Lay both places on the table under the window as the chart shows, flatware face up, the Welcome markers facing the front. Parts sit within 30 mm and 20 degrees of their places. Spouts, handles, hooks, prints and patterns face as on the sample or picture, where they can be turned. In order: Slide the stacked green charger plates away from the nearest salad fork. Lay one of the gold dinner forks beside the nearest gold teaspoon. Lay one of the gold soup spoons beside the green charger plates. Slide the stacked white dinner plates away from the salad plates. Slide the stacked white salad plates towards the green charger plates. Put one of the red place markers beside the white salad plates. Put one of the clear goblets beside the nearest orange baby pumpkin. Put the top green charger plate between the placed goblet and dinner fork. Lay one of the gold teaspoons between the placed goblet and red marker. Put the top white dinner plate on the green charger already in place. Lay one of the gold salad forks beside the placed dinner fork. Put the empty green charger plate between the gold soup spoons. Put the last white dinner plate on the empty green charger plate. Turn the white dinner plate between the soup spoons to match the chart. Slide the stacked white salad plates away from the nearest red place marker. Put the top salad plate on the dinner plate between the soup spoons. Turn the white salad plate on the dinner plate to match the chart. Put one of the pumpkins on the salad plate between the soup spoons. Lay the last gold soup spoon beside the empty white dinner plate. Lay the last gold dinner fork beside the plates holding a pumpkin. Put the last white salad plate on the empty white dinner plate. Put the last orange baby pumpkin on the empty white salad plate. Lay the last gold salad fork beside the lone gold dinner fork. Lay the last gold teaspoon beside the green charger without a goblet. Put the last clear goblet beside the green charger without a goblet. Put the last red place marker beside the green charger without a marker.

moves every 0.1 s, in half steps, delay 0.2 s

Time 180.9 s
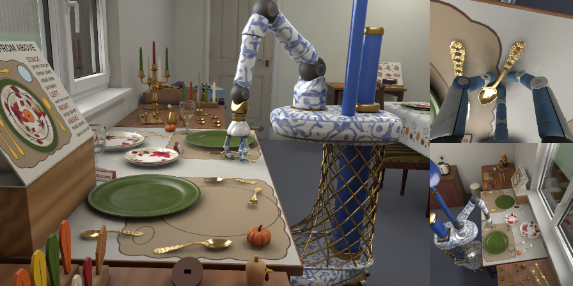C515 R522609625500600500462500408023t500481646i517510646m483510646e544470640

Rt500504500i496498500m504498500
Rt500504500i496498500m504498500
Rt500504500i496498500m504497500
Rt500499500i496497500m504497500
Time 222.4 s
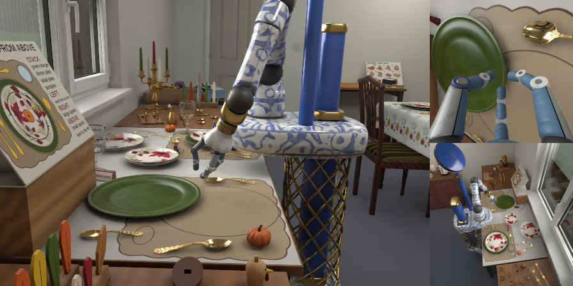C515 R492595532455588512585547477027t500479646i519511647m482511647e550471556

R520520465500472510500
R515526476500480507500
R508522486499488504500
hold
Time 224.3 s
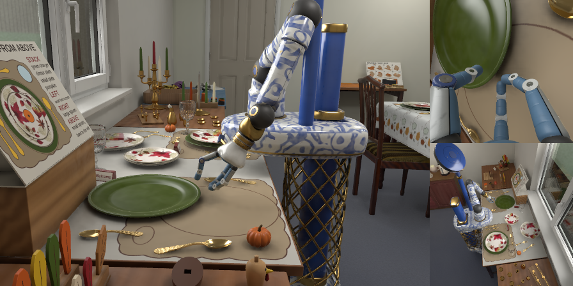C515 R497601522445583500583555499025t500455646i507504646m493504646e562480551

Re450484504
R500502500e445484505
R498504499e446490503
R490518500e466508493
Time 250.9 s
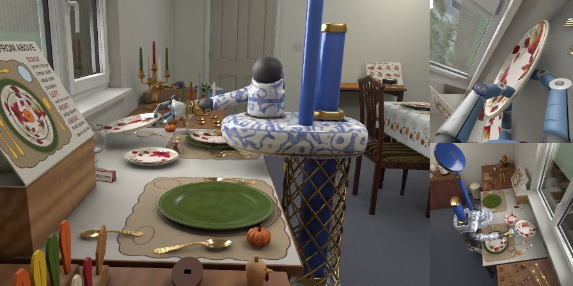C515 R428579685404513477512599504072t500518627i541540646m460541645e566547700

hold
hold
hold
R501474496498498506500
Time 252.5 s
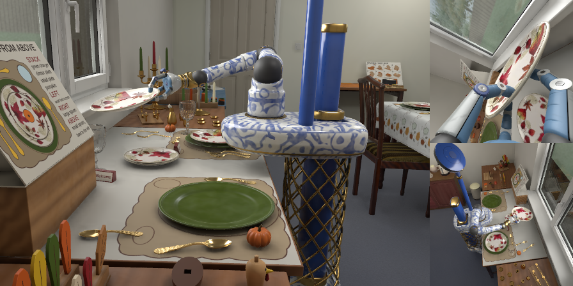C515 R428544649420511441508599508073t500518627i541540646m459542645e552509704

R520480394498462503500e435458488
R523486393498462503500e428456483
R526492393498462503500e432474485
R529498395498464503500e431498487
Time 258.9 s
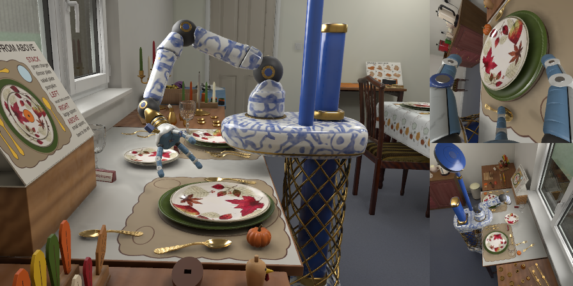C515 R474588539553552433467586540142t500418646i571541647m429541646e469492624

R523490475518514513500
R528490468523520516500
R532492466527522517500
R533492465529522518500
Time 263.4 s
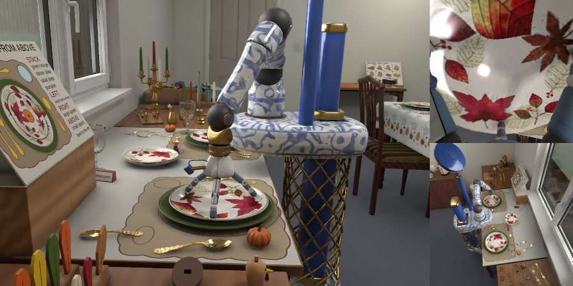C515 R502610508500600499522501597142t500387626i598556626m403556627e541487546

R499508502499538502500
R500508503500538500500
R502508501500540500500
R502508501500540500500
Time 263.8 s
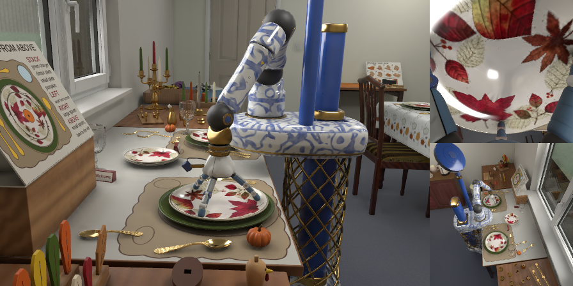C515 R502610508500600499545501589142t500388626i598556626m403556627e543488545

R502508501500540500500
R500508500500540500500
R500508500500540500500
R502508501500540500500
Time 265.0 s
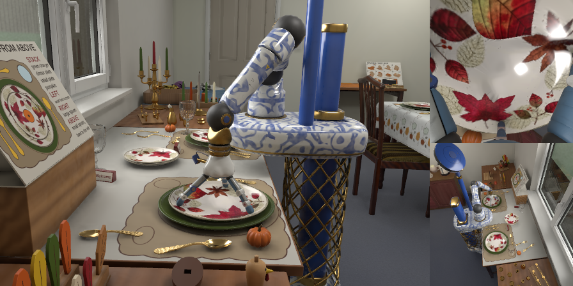C515 R502610508500600498597501526142t500388626i598557626m403556628e550492543

R500508500502538501500
R500508500500538500500
R500508500500540500500
R500508503502540501500
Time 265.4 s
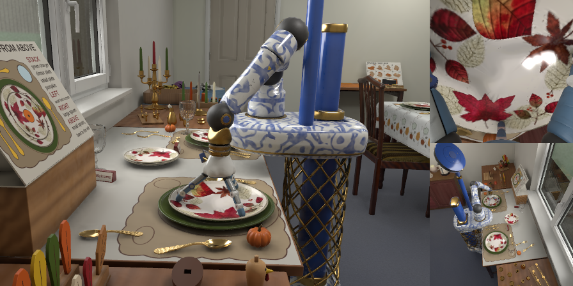C515 R502610508500600498600500498142t500388626i598557626m404556628e552494543

R502508501502540501500t500501500i499499501m498501498
R502508501500540500500t500502500m497502497
R500508500500536500500i499498501m496502496
R500508500500534500500i499498502
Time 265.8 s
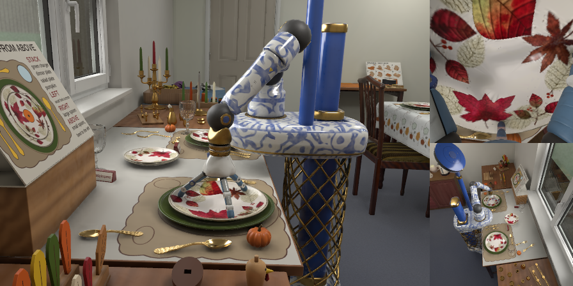C515 R502610508500600499594500467142t500389626i598556626m401557625e554495542

R500508500500528500500t500499500m499500500
R502508501498520499500t500497499i498500501m502498503
R502506501498510499500
Rt500499500i498502501m501500501
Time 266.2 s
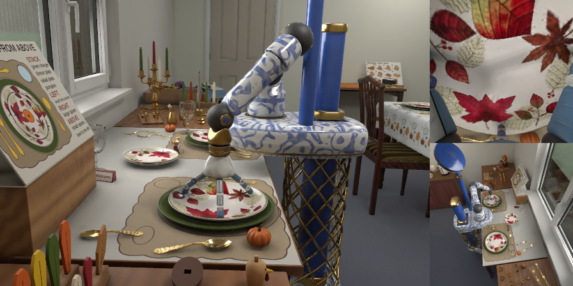C515 R502611508500600499588500452142t500389626i599555626m399558624e556497542

Ri498504500m501501500
Rt500502500i499504499m501502500
Rt500502501i498503501
Rt500503501i497501502m501502499
Ri497498503m501501500
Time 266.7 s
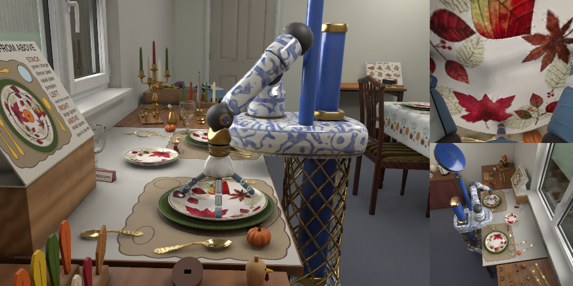C515 R502610508499600499587500451142t500388626i598559625m400558624e556497542

R503504500
R503502500
R502498501t500498499i501497500m497499498
R500494500i502496500m496498498
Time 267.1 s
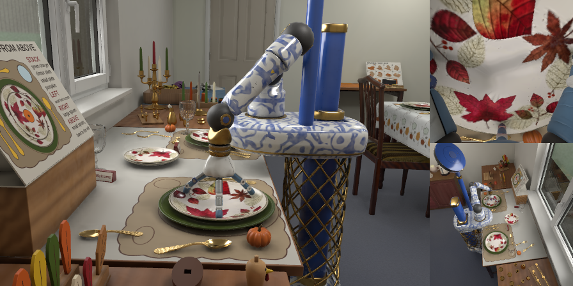C515 R502610508499600499587500451142t500390627i597558627m402559625e556497542

R500490500i504496499m496497498
R500488500t500499500i504499498m500499501
R502484501i501502499m503500502
R500480500i498502500m503501502
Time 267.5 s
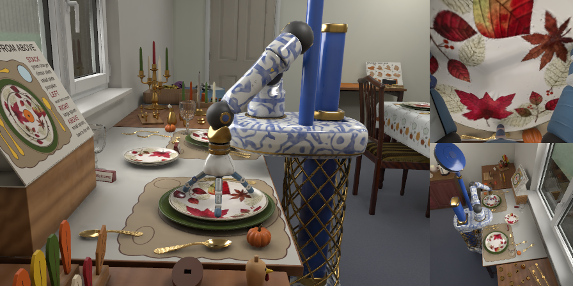C515 R502609508500600499587500451142t500388626i600554626m398556624e556495542

R500466500i498502500m502500501
R500448500i499501500m501500501
R500442500
R500448500
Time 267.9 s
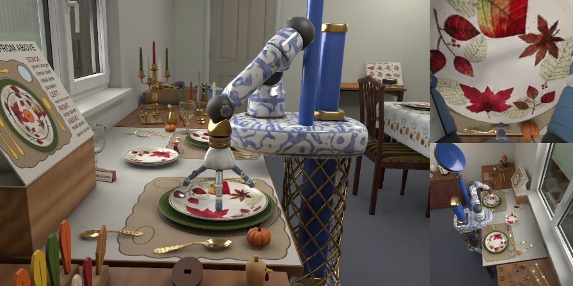C515 R502600508500600499587500451142t500388626i598556627m402556626e557491544

R499466502
R499484502
hold
hold
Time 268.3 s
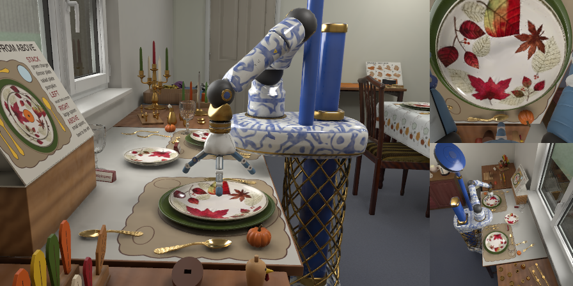C515 R502594509500600499587500451142t500388626i598556626m402556627e558486547

hold
hold
R486496517t500519515i479488517m521488517
R469490537500498503500t500530520i473485520m527485520
R451486561500496503500
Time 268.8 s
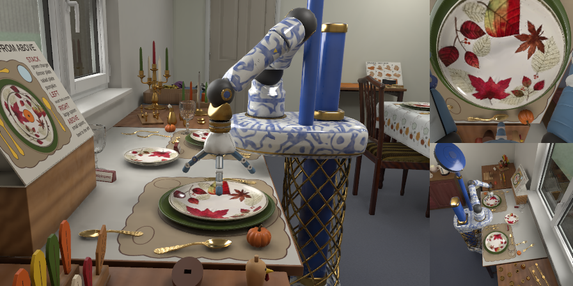C515 R501594510500600499587500451142t500392630i594554630m406554631e558486547

R441484578500494503500
R434482588502494504500
R433484592502494504500t500501501i498499501
R435486596503494502500
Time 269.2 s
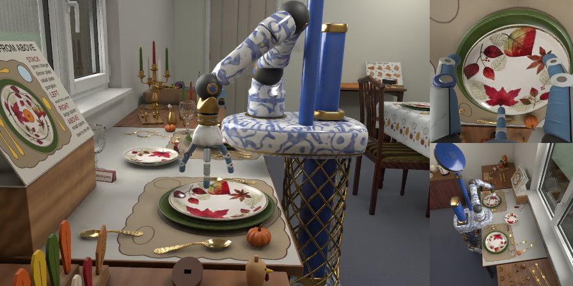C515 R489591525497600499589502454142t500418646i572542646m428541646e551480550

R439488599503494502500e457480516
R443490599504494505500
R446494599504492505500
R448496603502492504500
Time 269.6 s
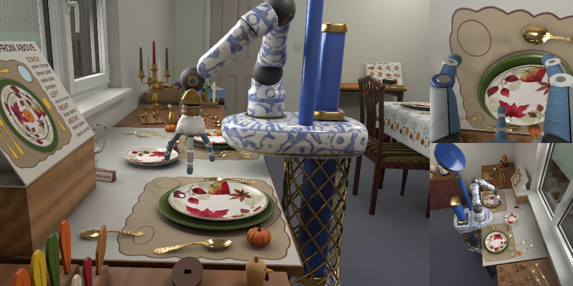C515 R476588545495600500591505458142t500418647i571541646m429541647e542475553

R450498604502494504500
R453498606502494504500
R457500607504494505500
R459504608504494505500
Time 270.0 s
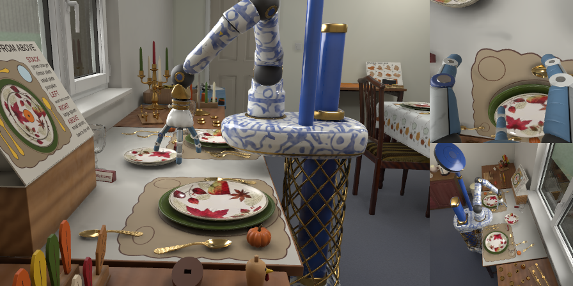C515 R465588567492600501593508463142t500418647i571541646m429541647e529470559

R463506609502492504500
R466510609502492504500
R469512608502492504500
R474514605502494504500
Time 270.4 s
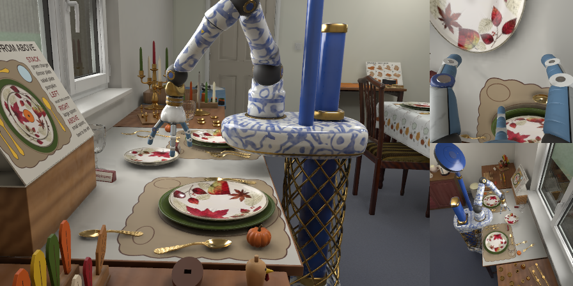C515 R457589590489599502594511468142t500418647i571541646m429541647e515467569

R479514598502494504500e442500549
R483512579502496504500e454502540
R489510556502496504500e468502531
R496506529
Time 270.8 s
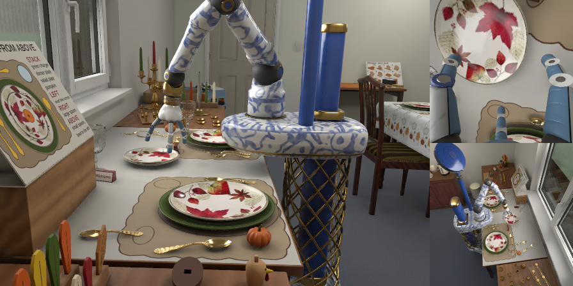C515 R452592610486599503595514472142t500418647i571541646m429541647e502467579

hold
R500498500
hold
R498502499
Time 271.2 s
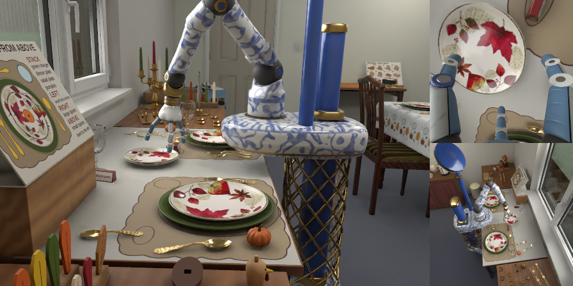C515 R451593614485599503595515473142t500418647i571541646m429541647e500467582

R497518490500504500500
R493536485500506500500
R494548488
R496548495500502500500
R494538501
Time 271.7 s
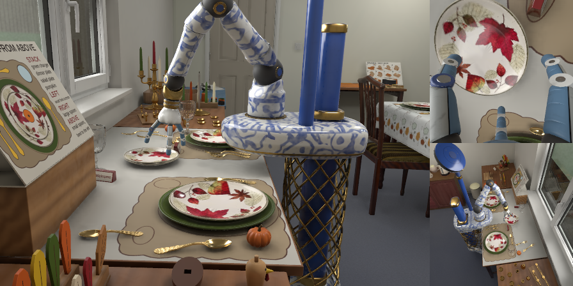C515 R450598612485599504594515471142t500418647i571541646m429541647e496471580

R488526503
R481514506
R474504508
R462498512
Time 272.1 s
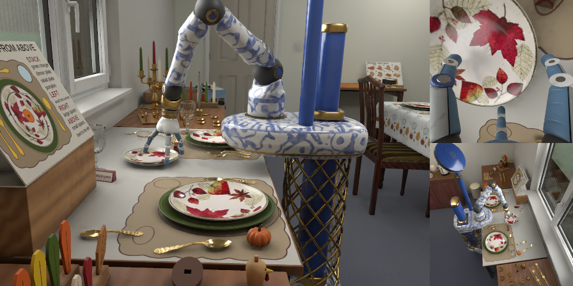C515 R448605612485599504594515470142t500418647i571541646m429541647e491476581

R448498517
R435500522i498496502
R428500525i497496502m501498501
R426500523i497496502m502497501
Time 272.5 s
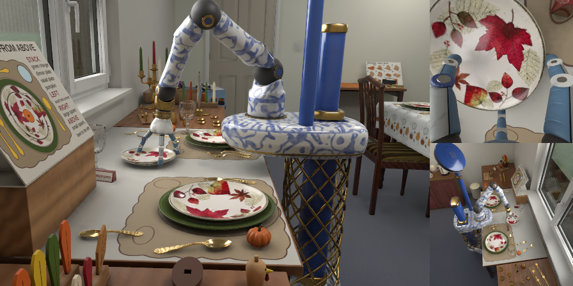C515 R440605615486599504594515470142t500418647i573544645m428543646e487481581

R425498522i496495503
R426498523m503496501
R425498525i496495503m503496502
R425500525i495495502m503496502
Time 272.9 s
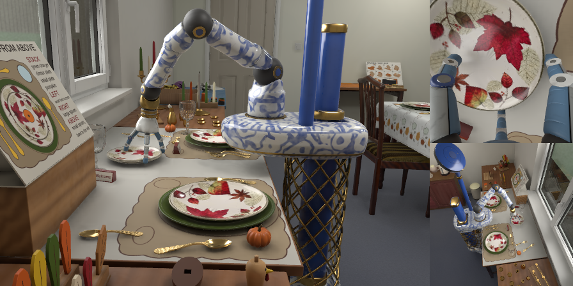C515 R425605619486599504594515471142t500418647i573542646m427542646e481489583

R426500523m504497502
R426500523
R426500523m505497502
R429500523
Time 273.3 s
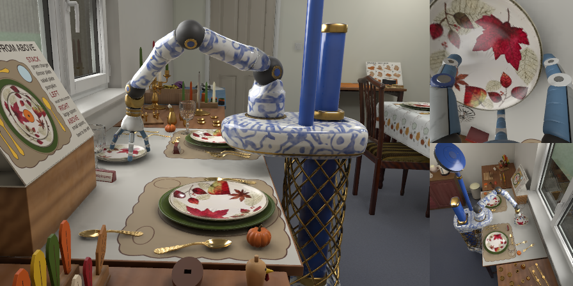C515 R410605624486599504594515471142t500418647i571540647m427541646e474498588

R433500521
R446500517i496498501m504497502
R458500514m504497502
R477500508i496499502
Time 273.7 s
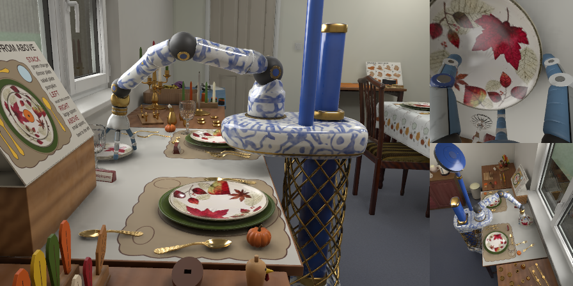C515 R396605629486599504595515471142t500418647i571540647m429541646e469507595

hold
Ri498499501
Rm503498502
hold
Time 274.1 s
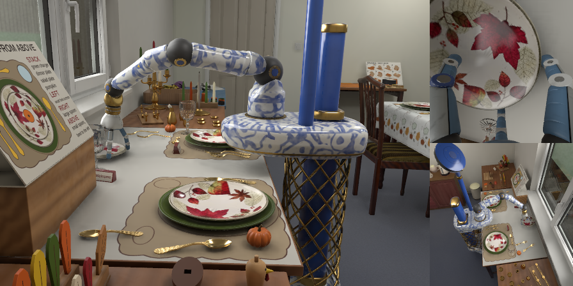C515 R392605630485599504594515471142t500418647i569540648m430540647e468509597

Ri501500500m502499501
Rm501499500
Ri501501500m501500500
Ri501501499m500501500
R500498500t500503500i499500499m499501499
R507488497t500508500i495497499m498501499
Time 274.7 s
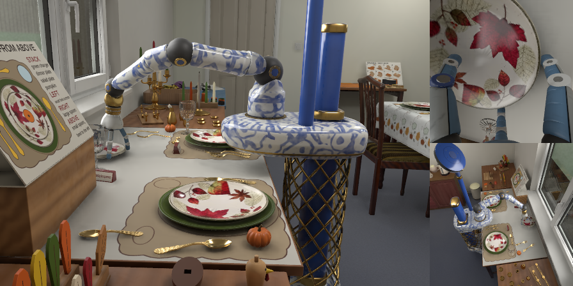C515 R392605630485599504594515471142t500418647i570540647m432540648e468509597

R514472495t500512500i490495500
R520446497t500511500i490494500
R526426499t500508500i490494500
R557440497t500506500i491494500
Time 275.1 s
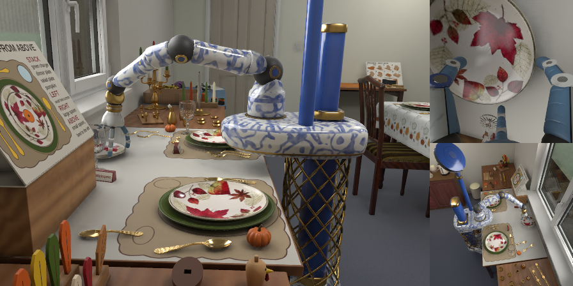C515 R394597630485599504594516471129t500431647i559534647m430540647e470503595

R591470494t500504500i491494500
R606492493t500504500i490495500
R603498493t500504500i490495500
R585500495t500505500i490495500
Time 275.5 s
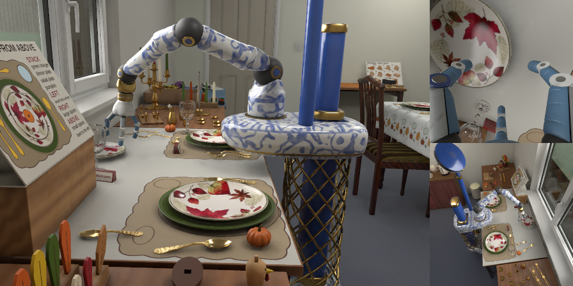C515 R412591628484599504594516471116t500437647i548527647m430540647e478488589

R561500497t500505500i490494500
R533502499t500505500i490494500e513490489
R513502499t500505500i490494500
Rt500505500i489494500
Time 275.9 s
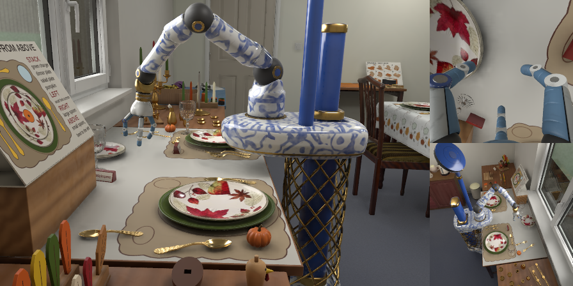C515 R423591628485599504594516471103t500444647i536521647m430540647e484481586

Rt500505500i489493500
Rt500505500i489493500
Rt500505500i493496500
Rt500505500i494497500
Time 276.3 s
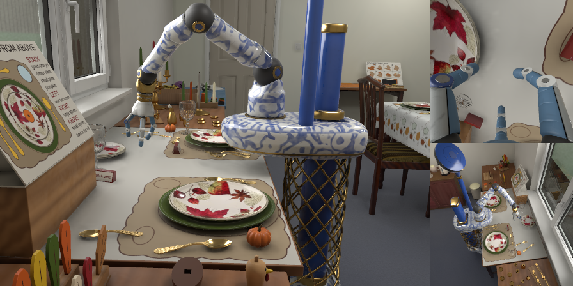C515 R423591628485599504594515471091t500449647i525514647m430540647e484481586

Rt500506500
Rt500510500 B498505500
Rt500512500 B495512500
Rt500513500 B492521500
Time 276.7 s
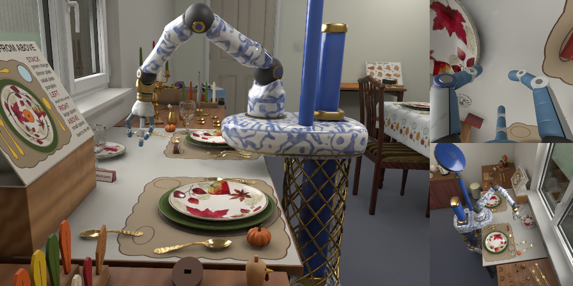C515 R424592627485599504594515471080t500459647i519511647m430540647e484481585

Rt500513500 B489528500
Rt500513500 B487534500
Rt500504498i494496497m507496502 B485538500
Rt500511495i483490491m522487504 B484540500
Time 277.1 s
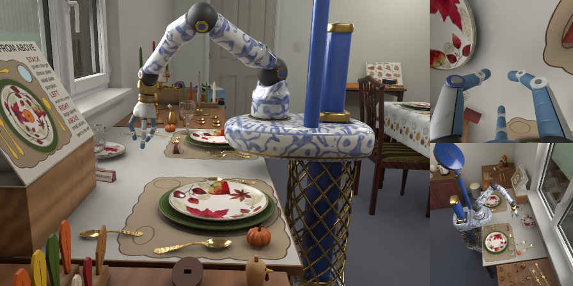C515 R428592617485599504594515471070t500474647i519511647m430540647e488481575

Rt500503500i501500500m503498499 B484541499
Rm501500498 B485539499
Rm500500497 B486536500
Rm506496499 B488531500
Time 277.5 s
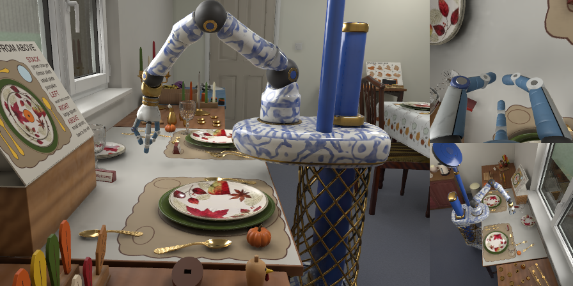C515 R434591600485599504594515470055t500480646i514508645m439535648e495481558

Rm508495499 B491524500
Rm509495499 B494517500
Rm509495499 B497509500
Rm510494500
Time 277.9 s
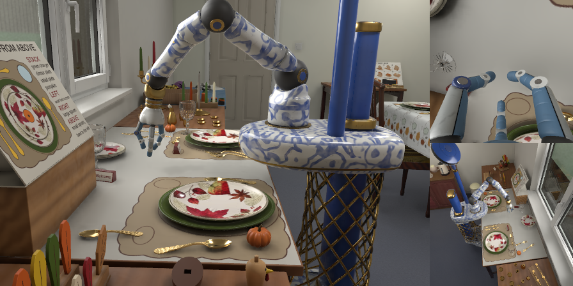C515 R438591589485599504594515471052t500479647i518510646m448530647e499481547

Rm511494500
Rm511494500
Rm511494500
Rm510494500
